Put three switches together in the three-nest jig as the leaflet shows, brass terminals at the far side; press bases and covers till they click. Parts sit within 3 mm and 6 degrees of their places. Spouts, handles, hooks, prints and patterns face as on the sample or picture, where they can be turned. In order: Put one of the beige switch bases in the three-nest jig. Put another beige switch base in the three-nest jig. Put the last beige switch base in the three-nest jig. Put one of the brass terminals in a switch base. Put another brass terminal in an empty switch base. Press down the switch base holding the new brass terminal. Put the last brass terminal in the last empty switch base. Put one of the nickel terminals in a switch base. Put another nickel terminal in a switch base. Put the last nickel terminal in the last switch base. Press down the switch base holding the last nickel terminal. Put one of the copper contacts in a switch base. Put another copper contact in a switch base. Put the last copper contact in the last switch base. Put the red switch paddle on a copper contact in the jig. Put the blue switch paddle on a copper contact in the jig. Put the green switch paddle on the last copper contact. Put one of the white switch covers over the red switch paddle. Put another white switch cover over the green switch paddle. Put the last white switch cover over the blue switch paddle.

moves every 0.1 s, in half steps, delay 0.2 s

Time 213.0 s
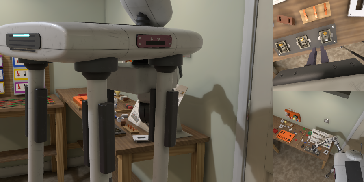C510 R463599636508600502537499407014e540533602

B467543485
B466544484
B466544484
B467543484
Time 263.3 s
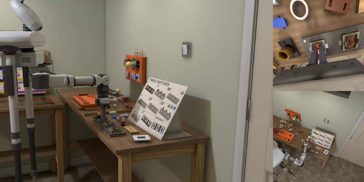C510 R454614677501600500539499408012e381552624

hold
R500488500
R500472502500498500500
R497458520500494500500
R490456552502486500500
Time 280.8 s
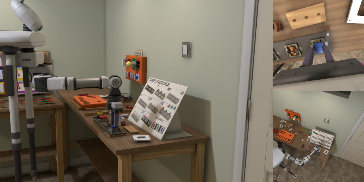C510 R474607629500600499544499410033e384554624

R473492525502434500500
R473494523502432500500
R475498523502432500500
R477498521500432500500
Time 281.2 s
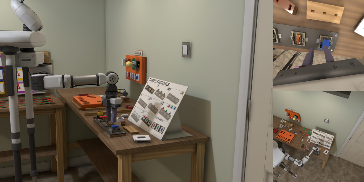C510 R468604634501600500578499438033e379553623

R477500521500432500500
R477498521502432500500
R477500521502432500500
R477500521502432500500
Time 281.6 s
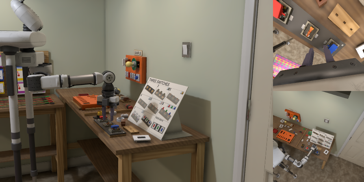C510 R464604639501600500598499482033e375554622

R475500523500432500500
R473500523500434500500
R471500525500438500500e482512495
R473498525502450500500
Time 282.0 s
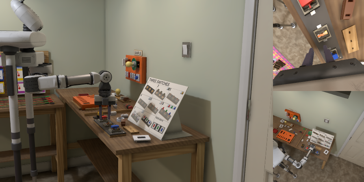C510 R459604644501600500596499529033e372555621

R475500521502470500500
R482500515500486500500
hold
hold
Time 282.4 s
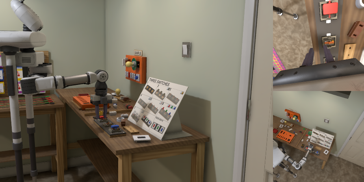C510 R454604648501600500585499552033e368556620

R500500500
hold
B502502504
B506509514
B513518529
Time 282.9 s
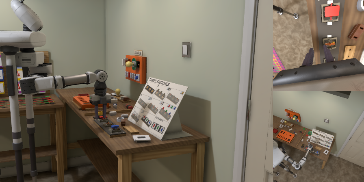C510 R454604650501600500585499553033e368556621

B519527543
B524534555
B526538561
B527540563
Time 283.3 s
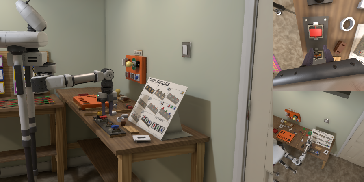C510 R465604677501600500579499561033e383556640

B525538560
B522533553
B518526542
B512517528
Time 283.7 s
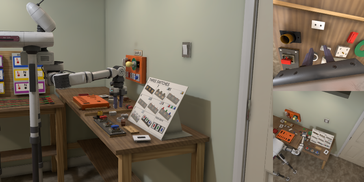C510 R477604727501600500566500575033e402556672

B505507513
hold
hold
hold
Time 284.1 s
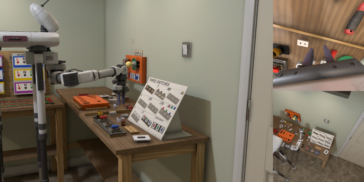C510 R478604737501600500563500577033e407556682

hold
hold
hold
R514500514500498500500
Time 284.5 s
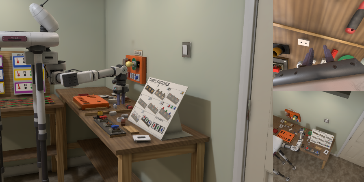C510 R478604736501600500563499577033e406556682

R529500533500492500500
R546500553500476500500
R556502566500458500500
R562502574500444500500
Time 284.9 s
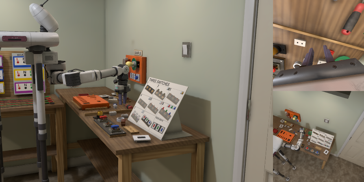C510 R485604744501600500554499584033e413556686

R564502576500434498500
R566500574500430498500
R564500572500430498500
R564500574500430498500
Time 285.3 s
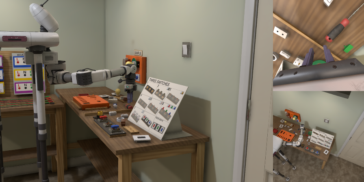C510 R497604757501600500517500599033e429556698

R564502574500430498500
R562502572500438498500
R556502566500450498500
R544504551500468498500
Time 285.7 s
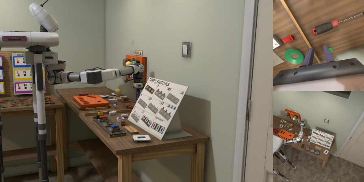C510 R510604772501600500470500595033e441556714

R531504535500484500500
R515504516
hold
R500500500500500498500
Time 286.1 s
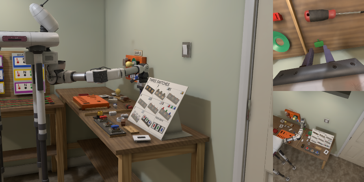C510 R517605780501600500456500590033e446556724

hold
hold
hold
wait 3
R500500498
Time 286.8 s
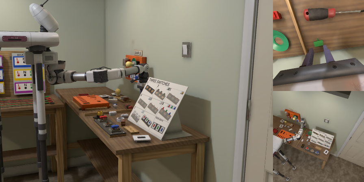C510 R517605780502600500456500590033e446556723

hold
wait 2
R502514500500500500516
R502528500
R502538500
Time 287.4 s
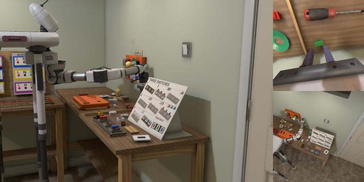C510 R517606780502600500456500590033e446556723

R500540500
R500540500
R500538500
R500532500
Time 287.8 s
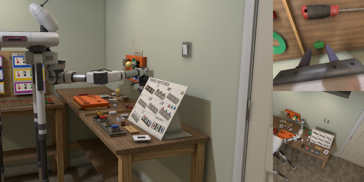C510 R517613779502600500456500590049e446560723

R500524500
R500514500
hold
hold
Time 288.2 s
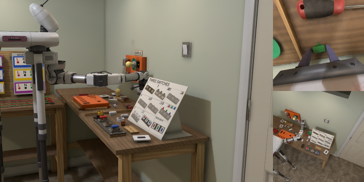C510 R518619779502600500456500590049e446563723

hold
hold
R500500500500500500486
hold
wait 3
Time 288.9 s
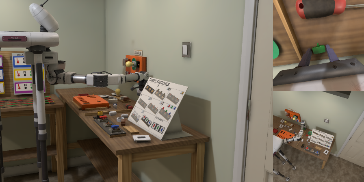C510 R518619779502600500456500590039e446563723

hold
R500488500
R500470500
R494448486500506500500
R485434462500516500500
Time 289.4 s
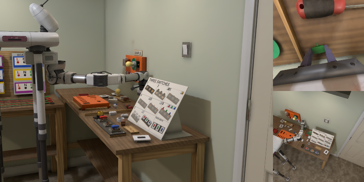C510 R518616780502600500456500590039e446561723

R476438433500526500500
R467460411500530502500
R461484399500534502500e448502420
R459496395500536500500
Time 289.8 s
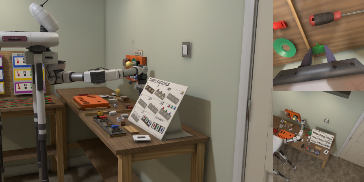C510 R512605765502600500473500596039e440556713

R457500395500538500500
R457500395500540502500
R457500393500542502500
R459500393500542500500
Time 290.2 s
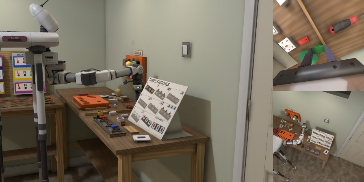C510 R504605746502600500496500600039e428557697

R459500395500542500500
R457500395500544500500
R457500395500546502500
R457498395500546502500
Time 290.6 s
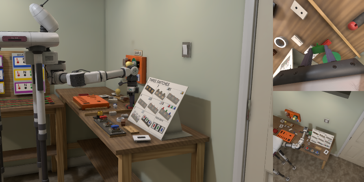C510 R493605722502600500531500595039e413557686

R459500395500544500500
R459500393500544500500
R457500393500542500500
R457500393500542500500
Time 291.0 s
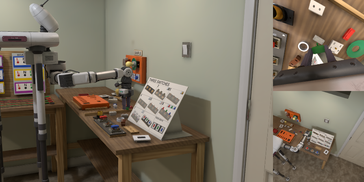C510 R486605703502600500556499583039e399557678

R459500395498540500500
R459500395498540502500
R457500395500536502500
R457500395500534500500
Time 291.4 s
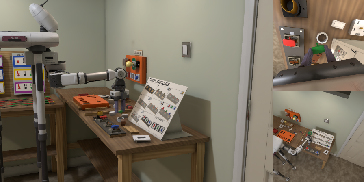C510 R477605681501600499577499563039e387557674

R459502397500530500500e462510491
R463502403498528500500
R469504419498520500500
R476506441498512500500
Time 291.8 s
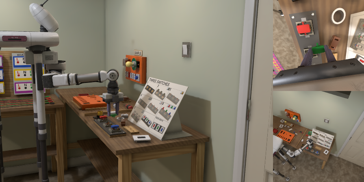C510 R468604660501600499590499545039e379558673

R487504466
R494502486500502500500
hold
hold
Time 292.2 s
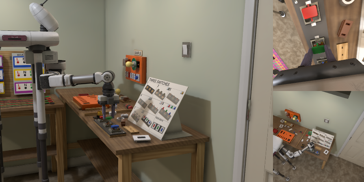C510 R464605652501600499592499539039e376558672

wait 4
R502510502
R502520504
R502522504
R500516500
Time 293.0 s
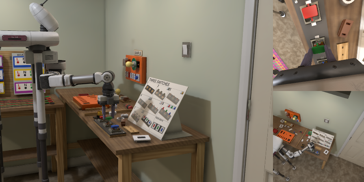C510 R464607652501600499592499539039e376559672

R500512500
R500512500
hold
R500504500
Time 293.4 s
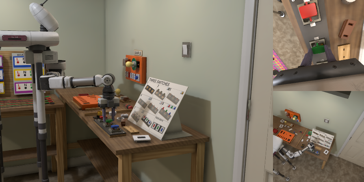C510 R465610652501600499592499539039e376560672

hold
hold
hold
R500500500500500500510
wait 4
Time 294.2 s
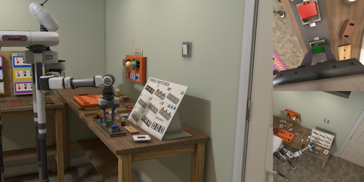C510 R465611652501600499592499539039e376560672

hold
R500490504
R498474512
R495464538
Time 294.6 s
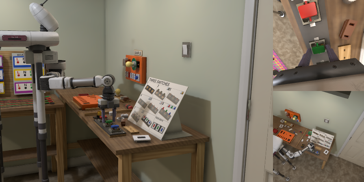C510 R465610652501600499592499539049e376560672

R490470574500502500500
R487482602
R484492614500502500500
R484498616
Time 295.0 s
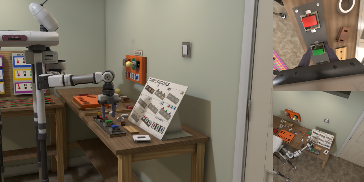C510 R463604666501600498592499539049e373557672

R484500618502504500500
R484500618
R484498620502504502500e514506500
R484498620
